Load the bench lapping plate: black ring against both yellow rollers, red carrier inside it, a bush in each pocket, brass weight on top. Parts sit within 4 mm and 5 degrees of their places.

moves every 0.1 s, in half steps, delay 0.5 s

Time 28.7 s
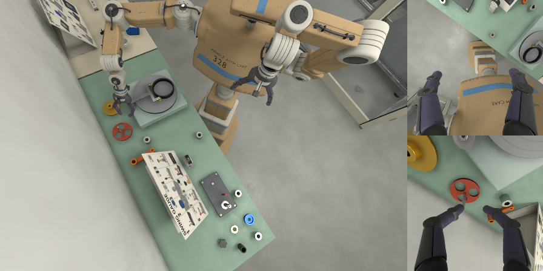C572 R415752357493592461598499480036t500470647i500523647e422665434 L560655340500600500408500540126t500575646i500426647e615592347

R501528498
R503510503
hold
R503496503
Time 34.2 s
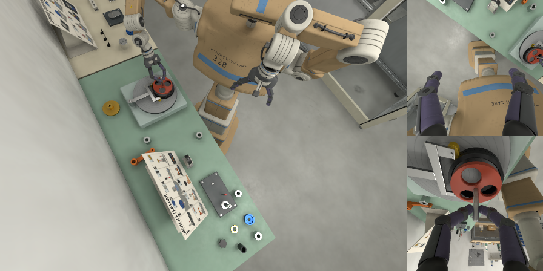C572 R461743410535585460576500565006t500490646i500513646e442653484 L560655340500600500408500540126t500575646i500426647e615592346

R503502500501496498500
R501510498501494498500
R501516498
R502516501500498500500
R503520503
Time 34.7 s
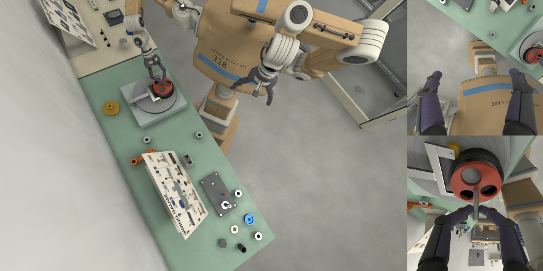C572 R461744410535585460576500565006t500490646i500513646e441653484 L560655340500600500408500540126t500575646i500426647e615592346

R503524503
R503524500
R503518500i500481491
R503510500e495508493
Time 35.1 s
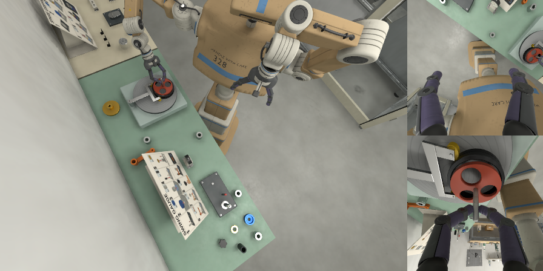C572 R461746410537585461574499567006t500490646i500513646e439654482 L560655340500600500408500540126t500575646i500426647e615592346

Re502508501
hold
hold
Rt500509496i500485493
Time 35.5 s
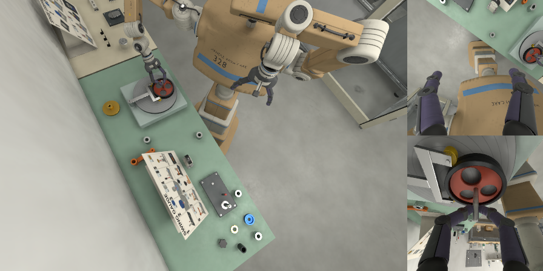C572 R461752410537585462574498568006t500490646i500513646e437655479 L560655340500600500408500540126t500575646i500426647e615592346

Rt500503499i500495498
Rt500499500i500501500
Rt500497500i500503500
Rt500495500i500505500
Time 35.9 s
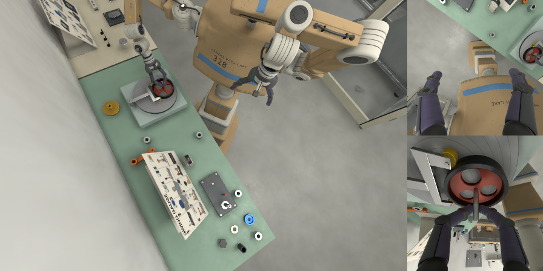C572 R461753410537585461574499568006t500490646i500513646e437657479 L560655340500600500408500540126t500575646i500426647e615592346

Rt500490500i500508500
R503498503t500493500i500505500
Ri500502500
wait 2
R503476500t500488500i500512500
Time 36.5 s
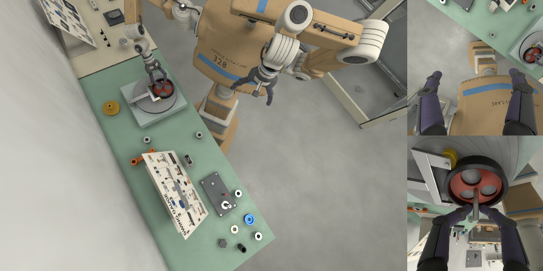C572 R461753410537585462574499568015t500485646i500517646e437657479 L560655340500600500408500540126t500575646i500426647e615592346

R502452494t500482500i500518500
R497438469502502501500
R488440439502502501500
R480468404503504503500
R474500382505508504500i500501500
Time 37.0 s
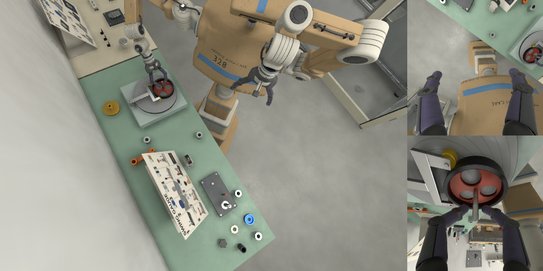C572 R461753410537585462574499568024t500479646i500520647e437657479 L560655340500600500408500540126t500575646i500426647e615592346

R473516371505510504500
R473516373503510505500
R473514373502510507500
R473516373504510508500e480512371
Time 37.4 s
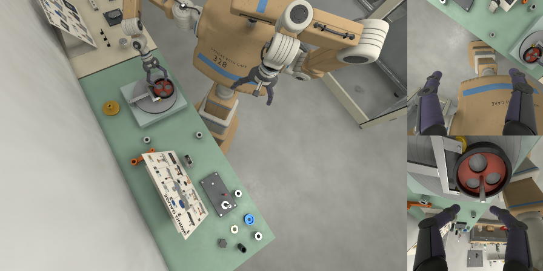C572 R460743404536585462574499567058t500462646i500537647e437655478 L560655340500600500408500540126t500575646i500426647e615592346

R475518375505510507500
R471520374505512507500
R473532378505512507500
R475546385503510505500
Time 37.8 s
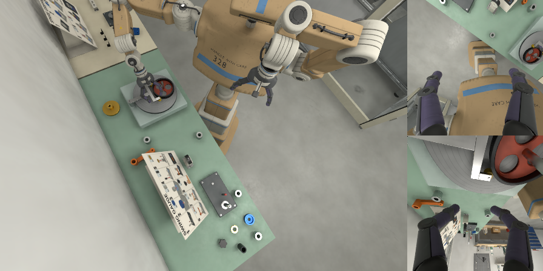C572 R454745378532587463578498563060t500462646i500538647e425661454 L560655340500600500408500540126t500575646i500426647e615592346

R478566403502508507500
R483582425501508506500
R490576458
R494558485499502504500
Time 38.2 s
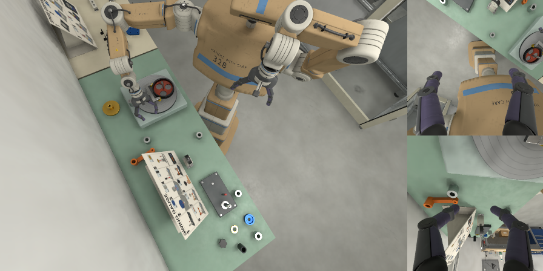C572 R449748355527589464582498558060t500462646i500538647e423664427 L560655340500600500408500540126t500575646i500426647e615592347

R497532500
hold
hold
hold
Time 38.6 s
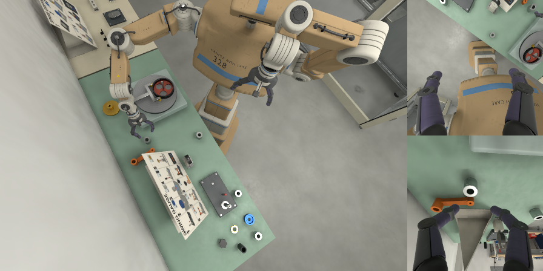C572 R443762330523591466585498552060t500461646i500538647e430672404 L560655340500600500408500540126t500575646i500426647e615592347

R502512501t500505500i500495500
R502526501
R502534501t500505500i500495500
R502530501t500505500i500495500
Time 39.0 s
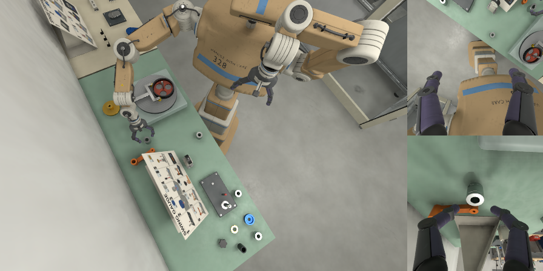C572 R442771328521591465586500551060t500462646i500538647e434677400 L560655340500600500409500540126t500575646i500426647e615592347

R503516503t500505500i500495500
Rt500505500i500495500
Rt500505500i500495500
Rt500505500i500495500
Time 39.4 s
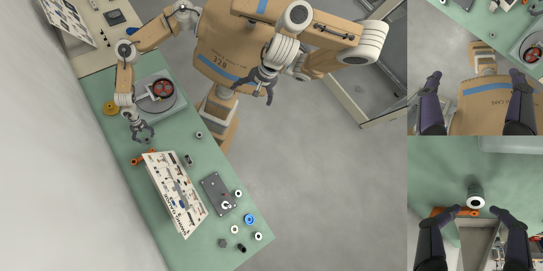C572 R442774328521591465586500551053t500465646i500535647e435679399 L560655340500600500408500540126t500575646i500426647e615592347

Rt500505500i500495500
Rt500505498i500492498
Rt500516494i500476491
Rt500526489i500462482
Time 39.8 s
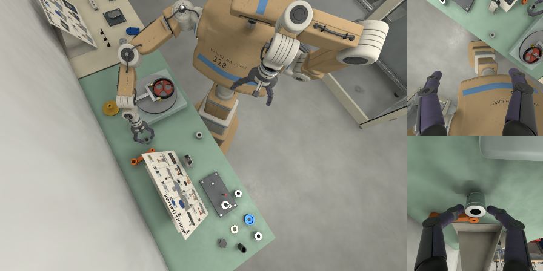C572 R442778328521591465586500551042t500471646i500529647e437681398 L560655340500600500408500540126t500575646i500426647e615592347

Rt500528487i500459479
Rt500528487
Ri500459480
Rt500528488
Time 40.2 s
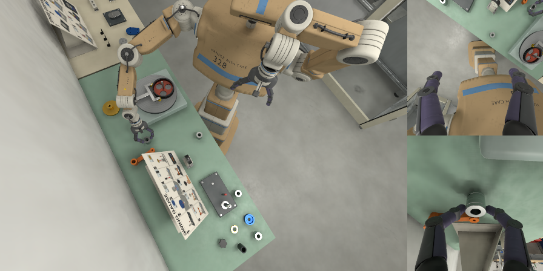C572 R442778328521591465586500551036t500475646i500527647e437681398 L560655340500600500408500540126t500575646i500426647e615592347

hold
R503494503
hold
hold
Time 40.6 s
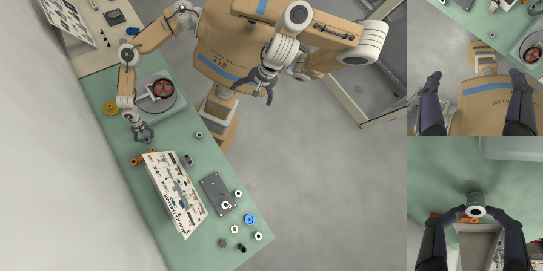C572 R442778328521591465586500551033t500476645i500526646e437681398 L560655340500600500408500540126t500575646i500426647e615592347

hold
R503470503
R503442505
R503410515500498500500
R506388531501494498500
R509378553500488500500e458428556
R514390575500480500500e464434574
R518414599501476498500e470450589
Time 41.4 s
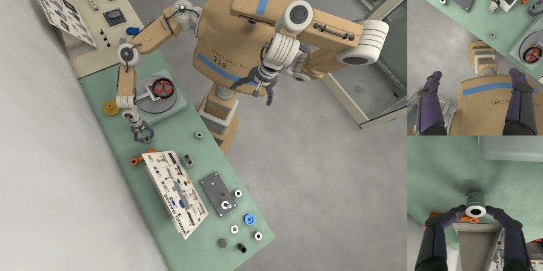C572 R442778328521591465586500551033t500476645i500526646e436680399 L560655340500600500408500540126t500575646i500426647e615592347

R521436614501476498500e474466592
R522456628503474497500
R521466633501474498500
R522476636501474498500
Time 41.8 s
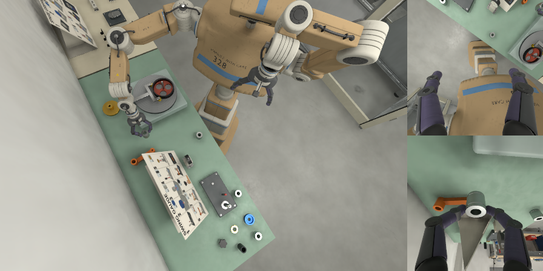C572 R442759332521591465585500553033t500476645i500526646e428668409 L560655340500600500408500540126t500575646i500426647e615592347

R521478633501474498500
R522478636503474500500
R523478634503476500500
R525478635501476498500e541504612
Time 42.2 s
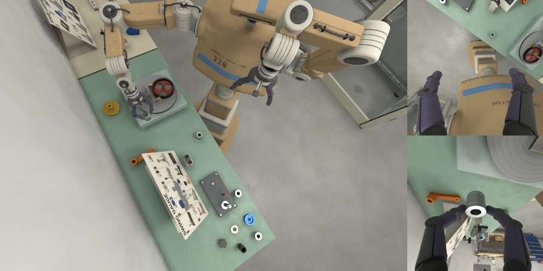C572 R446742356527591469574501567033t500476645i500526646e422660429 L560655340500600500409500540126t500575646i500426647e615592346

R523486631503478497500
R520522606503486497500
R515560574
R509574540
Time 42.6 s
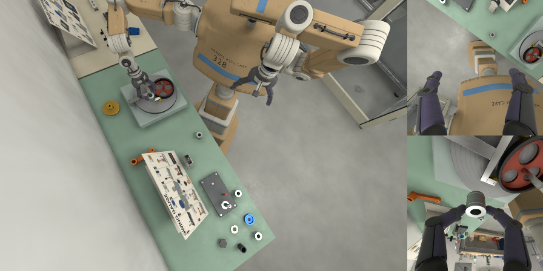C572 R450738384531591474561501579033t500476645i500526646e424658453 L560655340500600500409500540126t500575646i500426647e616592346

R503564515502498501500
R502552504
R502540501
R503522503
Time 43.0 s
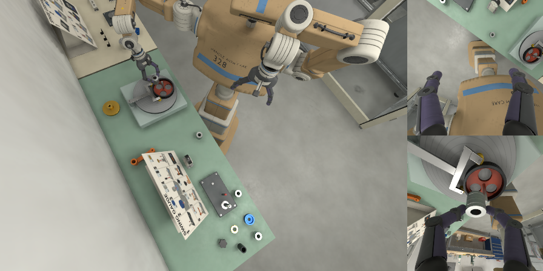C572 R454738409535591479550501587033t500476645i500526646e434659475 L560655341500600500408500540126t500575646i500426647e615592346

hold
hold
R502494501
hold
